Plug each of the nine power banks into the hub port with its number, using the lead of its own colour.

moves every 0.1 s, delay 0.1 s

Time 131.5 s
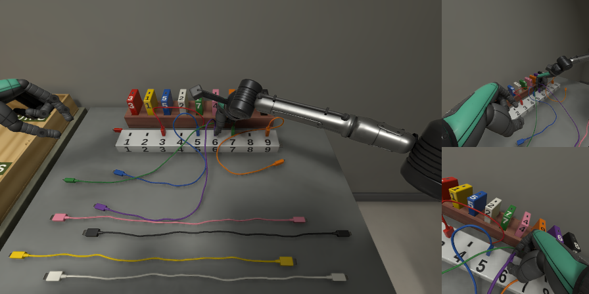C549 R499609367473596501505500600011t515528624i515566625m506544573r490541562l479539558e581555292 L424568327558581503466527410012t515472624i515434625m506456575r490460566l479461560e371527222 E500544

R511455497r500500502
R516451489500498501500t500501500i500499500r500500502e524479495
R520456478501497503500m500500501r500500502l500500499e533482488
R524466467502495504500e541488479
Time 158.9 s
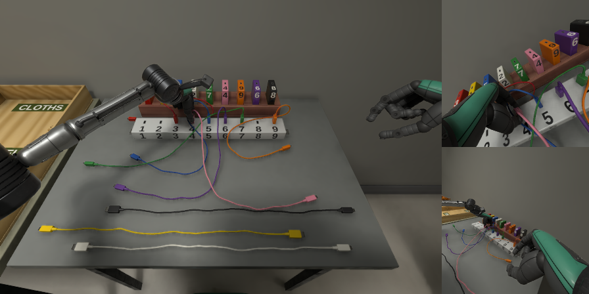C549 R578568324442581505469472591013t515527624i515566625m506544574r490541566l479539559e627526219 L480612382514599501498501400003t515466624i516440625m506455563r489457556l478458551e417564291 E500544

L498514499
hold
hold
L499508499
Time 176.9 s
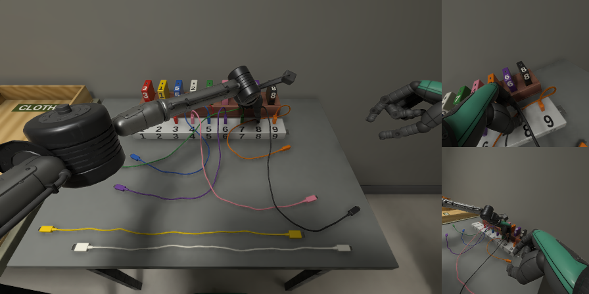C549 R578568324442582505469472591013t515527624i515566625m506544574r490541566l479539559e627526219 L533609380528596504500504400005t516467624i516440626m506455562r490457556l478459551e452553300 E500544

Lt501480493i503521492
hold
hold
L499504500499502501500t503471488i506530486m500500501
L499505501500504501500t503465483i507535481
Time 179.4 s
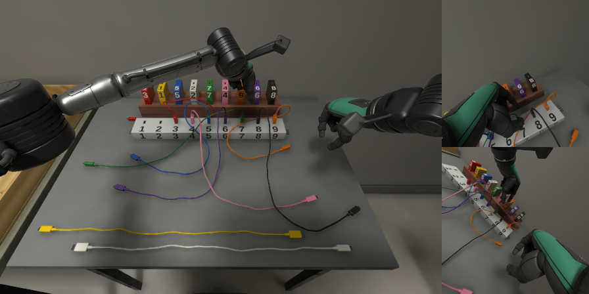C549 R561587332506599510478492597012t515528625i515566626m506543575r490540566l479539559e625539244 L524586372531595503492506401013t515473624i515433625m506456573r490460566l479461560e432545301 E500544

R481519491500506480500e479527540 L462485463502506495500e444499479
R481519489500506480500e475526540 L456489469502505496500e445497474
R481519487500506480500 L452492474502505496500e447497469
R481520485500506481500 L450494478501505496500e449496464
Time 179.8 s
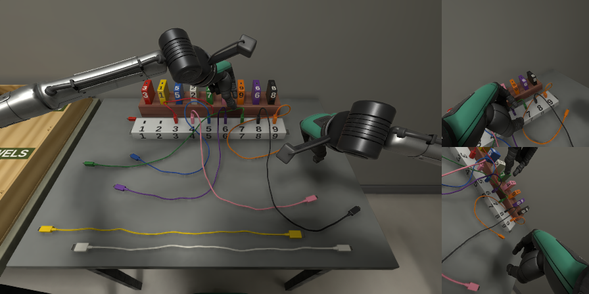C549 R554595329533594508486496599012t515528625i515566626m506543575r490540566l479539559e618550260 L509579358537593505485511402013t515473624i515434625m506456574r490460566l479461560e409545293 E500544

R482519484500506482500 L451494480501505496500
R486514485500504486500 L463495485501504497500
R492510487500503490500 L476497490
R496508489500502493500 L485498494500502499500
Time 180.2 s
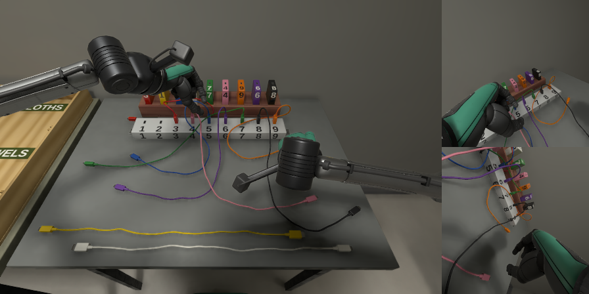C549 R547602322555584505493499600012t515528625i515566626m506543575r490540566l479539559e606560272 L490577350543590505480514403013t515473624i515434625m506456574r490460566l479461560e391544279 E500544

R496508489500502494500e489504508 L486498495
R493508489499501495500e488496513 L485498494500501499500
R490508489499501496500e485471528 L484498494501501499500
R492511483499502494500e476447543 L478499492501502498500
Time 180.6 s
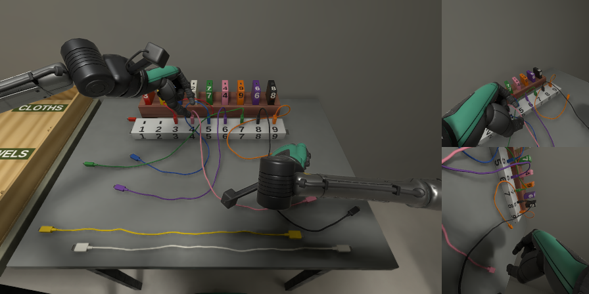C549 R545605318562578503496499600012t515528625i515566626m506543575r490540566l479539559e600562276 L483576348544590504478515404013t515473624i515434625m506456574r490460566l479461560e385542273 E500544

R494515472500504491500e456435550 L469496488501503497500
R495519462500505489500e437445545 L460495485501504497500
R495520456500504489500e428464533 L454493482502504497500
R495522455500504491500e430485521 L450494480502504497500
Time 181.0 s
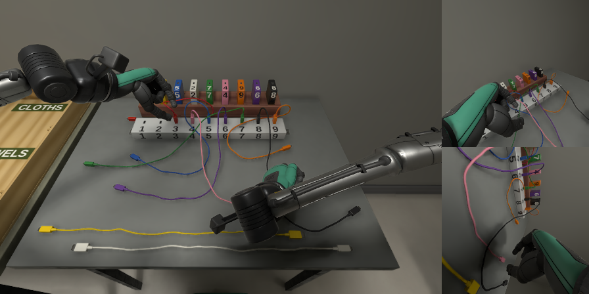C549 R542611307570571501499500600012t515528625i515566626m506543575r490540566l479539559e584539295 L471574344547588504475517405013t515473624i515434625m506456574r490460566l479461560e378539261 E500544

R496519466500503494500e448497511 L450493480502505496500
R497515479499502496500e467505504 L450493480501505496500
R498509489e485505501 L450493481502505496500
L450494481502505496500
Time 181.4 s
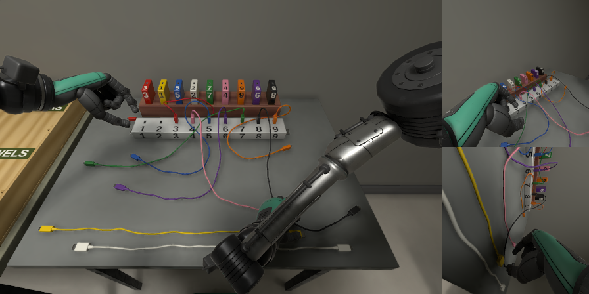C549 R541619294577563499503499600012t515528625i515566626m506543575r490540566l479539559e562536301 L451572337552585504471522407013t515473624i515434625m506456574r490460566l479461560e371532241 E500544

L451494481502505496500
L454493482501505496500
L465494486501504497500
L478496491501503498500
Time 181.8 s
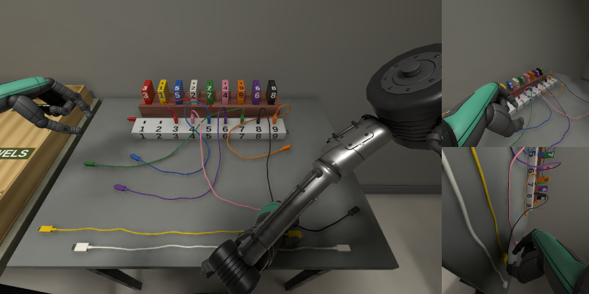C549 R540620292578563498503500600012t515528625i515566626m506543575r490540566l479539559e561537301 L430569330556583503467526409013t515473624i515434625m506456574r490460566l479461560e371527226 E500544

L490498496
hold
R500500500 L500500500
hold
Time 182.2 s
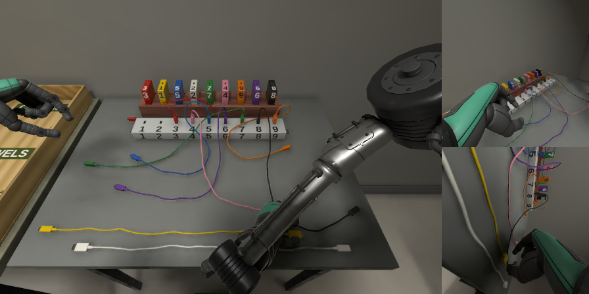C549 R540620292577563498503500600012t515528625i515566626m506543575r490540566l479539559e561537301 L424568327558581503465527410013t515473624i515434625m506456574r490460566l479461560e371526223 E500544

R500501500
R500504500
R500507499
R500509499
R500510500
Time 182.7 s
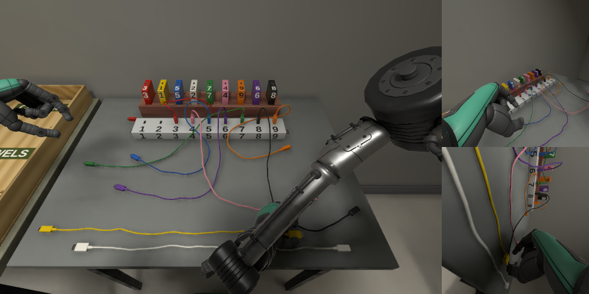C549 R540621292577563498503500600012t515528625i515566626m506543575r490540566l479539559e560538301 L424568327558582503465527410013t515473624i515434625m506456574r490460566l479461560e371526223 E500544

R499509500
R499507500
hold
hold
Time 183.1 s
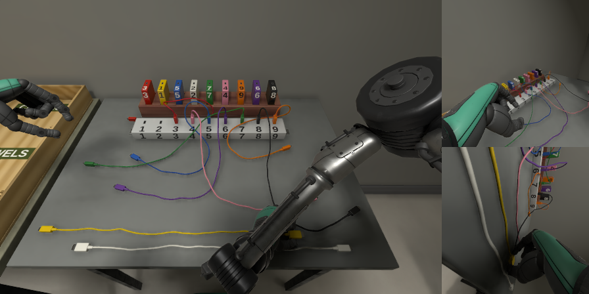C549 R540625292578563498503500600012t515528625i515566626m506543575r490540566l479539559e559541301 L424568327558582503465527410013t515473624i515434625m506456574r490460566l479461560e371526223 E500544

Rt501500500
hold
Rt501504500i501496500
Rt501506500i501494500
Ri501493500
R501503499t501506500i501492500
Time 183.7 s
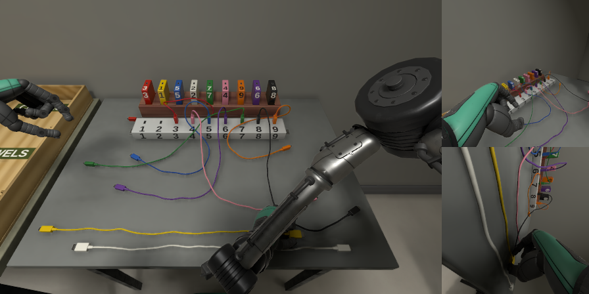C549 R540625292578563498503499600008t514531625i515565626m506543575r490540566l479539559e559541301 L424568327558582503465527410013t515473624i515434625m506456574r490460566l479461560e371526223 E500544

R501503499t500505500i501490499
R501503499499501500500t501503499i501493498m500500499
Rt501507497i502489496m500500498r500500499l500501499
Rt502511496i503485495m500500497r500500497l501500497
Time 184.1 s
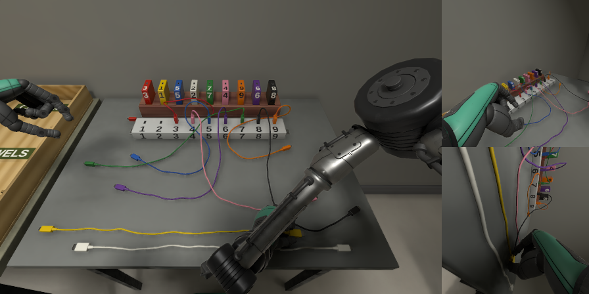C549 R540625293578563498504499600005t514534625i515563627m506544574r490540566l479539559e559541301 L424568327558582503465527410013t515473624i515434625m506456574r490460566l479461560e371526223 E500544

Ri503484495m500500497l501500497
Rm500500497r500500497l501501497
R501502498m500500497r500500497l501500497
R501496498m500500497r500500497l500500498
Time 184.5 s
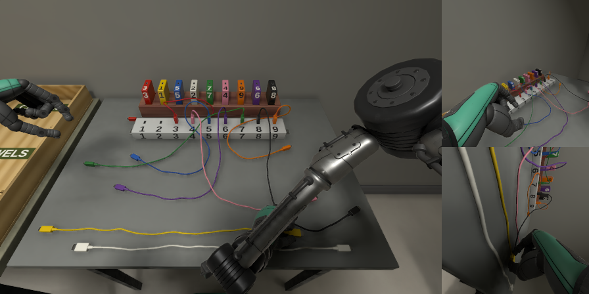C549 R540625293578563498504499600003t515535624i515563627m506544570r490540562l479540555e559541301 L424568327558582503465527410013t515473624i515434625m506456574r490460566l479461560e371526223 E500544

R501490498m500500497r500500497l500500498
R501484500t501509497i502487496m500500497r500500497l500500498
R500484500t500506499i500492498m500500497l500501498e502486501
R500490500t500505499i500493498r499501499l500501499e499489501
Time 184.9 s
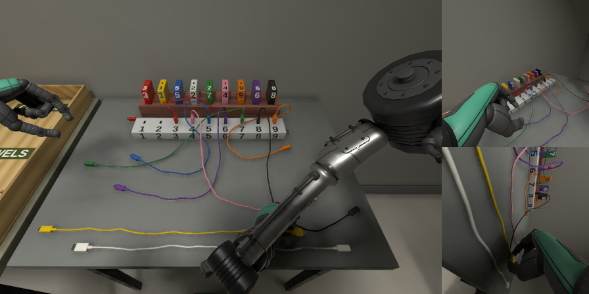C549 R540620292578563497504500600004t515533624i516561626m506544567r491540559l479539553e560539301 L424568327558582503465527410013t515473624i515434625m506456574r490460566l479461560e371526223 E500544

R500496500t501506498r499502500l500501501
Rt501507498m500500501
Ri501494498r500501501
hold
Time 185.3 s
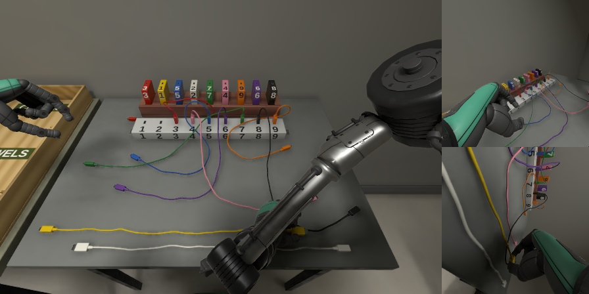C549 R540619292578563497504500600005t515532624i515561626m507544566r490542559l478541553e560536301 L424568327558582503465527410013t515473624i515434625m506456574r490460566l479461560e371526223 E500544

R500499499t501509498i501492498
R500493500t501511497i502490497m500500499r500500499l500500499
R498485502500500501500i502489497m500501498r500501498e502486501
R492476508500500504500m500500497l500501498e505477500
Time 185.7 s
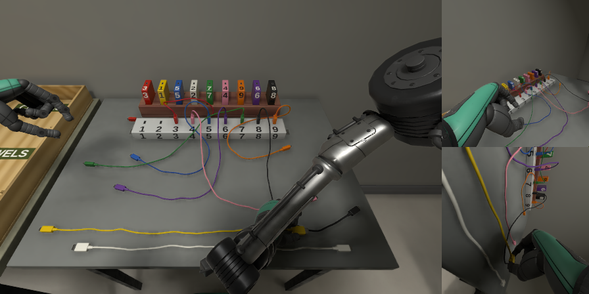C549 R540616292577563497504500600005t515533624i516561626m507544566r490542558l478541553e561534301 L424568327558582503465527410013t515473624i515434625m506456574r490460566l479461560e371526223 E500544

R484472516500500507500m500500497r500501498
R477474524500500511500m500500498
R472482529500500514500
R469485531500500515500
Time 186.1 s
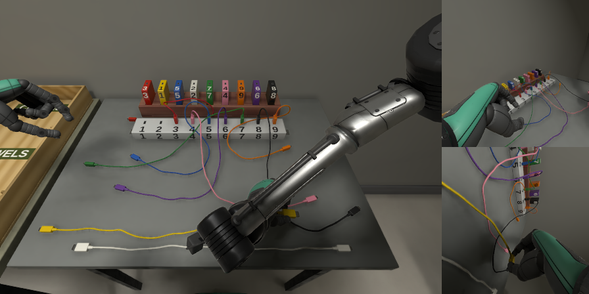C549 R532607300569572497504500600005t515533624i516561626m507545563r490543557l478542551e564526301 L424568327558582503465527410013t515473624i515434625m506456574r490460566l479461560e371526223 E500544

R469486531500500515500t501512496i501488496r500500499
R469486531501499515500
R469486532501499515500t501513496i502486495e506491498
R469486532501500516500t502515495i503484494e504492498
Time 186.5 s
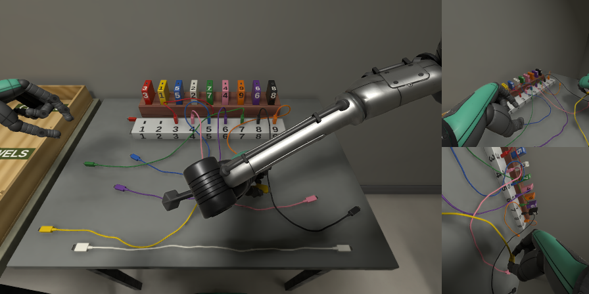C549 R519602313553585498503500600005t515533624i515561626m507545563r490543556l478542551e568522300 L424568327558582503465527410013t515473624i515434625m506456574r490460566l479461560e371526223 E500544

R470487531500500516500t502518494i503483494
R470487531500500515500t502520493i503481493
R472489529501500514500t502521492i503479492
R478491522501500511500
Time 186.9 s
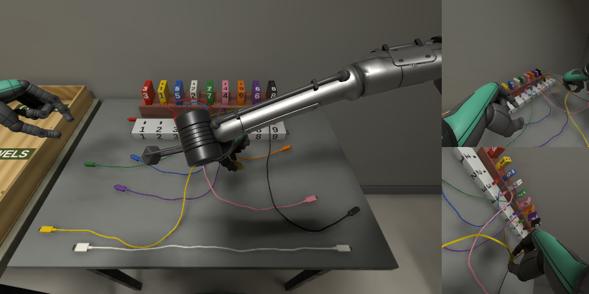C549 R504596328532595499503501600004t515533624i515560626m507545563r490543556l478542551e569521299 L424569327558582503465527410013t515473624i515434625m506456574r490460566l479461560e371526223 E500544

R486494514500500508500
R493497507t502517495i503482494
Rt502511497i502487496l500500499
R500500499501499501500t502510498i502489497
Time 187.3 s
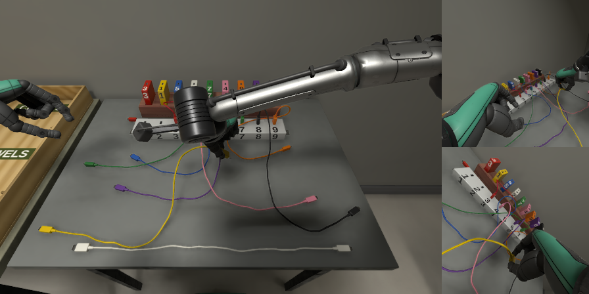C549 R500595332525597498503501600004t515533624i515561626m507545563r490543556l478542551e569521299 L424569327558582503465527410013t515473624i515434625m506456574r490460566l479461560e371526223 E500544

hold
Rt501511497
B500501500
B502508500
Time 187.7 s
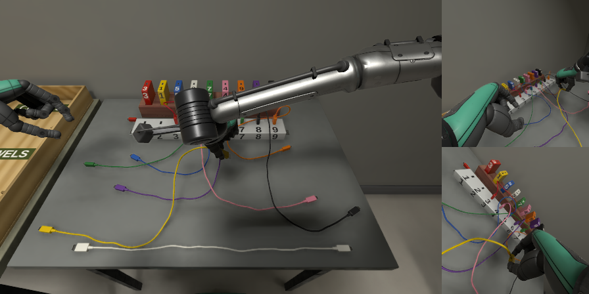C549 R500595332524597499502500600005t515533625i516561626m507545563r490543556l478542550e570521299 L424569327558582503465527410013t515473624i515434625m506456574r490460566l479461560e371526223 E500544

B506521500
B510535500
B513547501
B514555501
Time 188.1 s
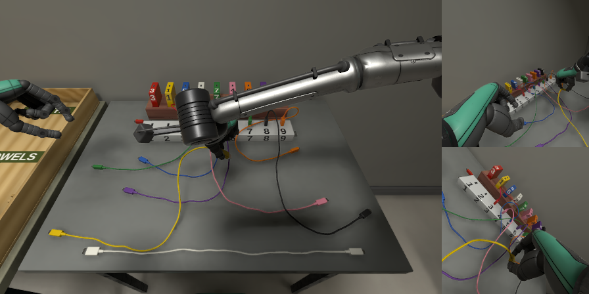C548 R500594332523597500502500600005t515533625i516561626m507545563r490543556l478542550e571521299 L423568327557582503465527410013t515473624i515434625m506456574r490460566l479461560e372526223 E500544

B515557501
B514553500
B513545501
B510534500
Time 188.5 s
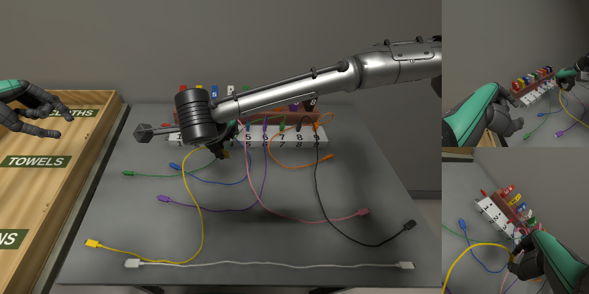C549 R500595332525597499502500600005t515533625i516561626m507545563r490543556l478542550e573521298 L424569327558581503466527410013t515473624i515434625m506456574r490460566l479461560e374526222 E500544

B506520500
hold
hold
hold
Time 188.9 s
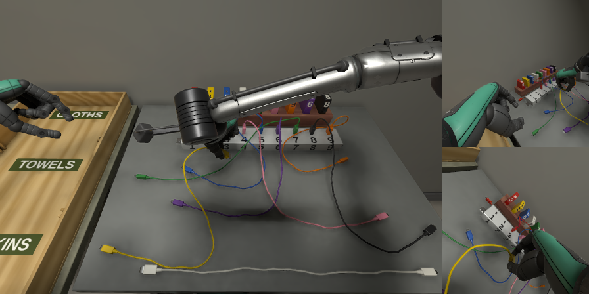C549 R500595331525597499502500600005t515533625i516561626m507545563r490543556l478542550e571521299 L424569327558581502465527410013t515473624i515434625m506456574r490460566l479461560e372526222 E500544

hold
hold
hold
hold
